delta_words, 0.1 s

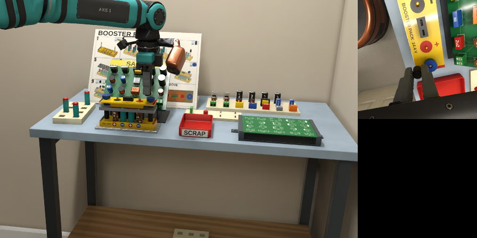R -88 326 1251, -1 100 1, 13 -1 99, 15. Camera 1312, 1 32 95, 100 -3 0

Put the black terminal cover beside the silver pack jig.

R right 51 down 28 near 20 tipright 1 close 15
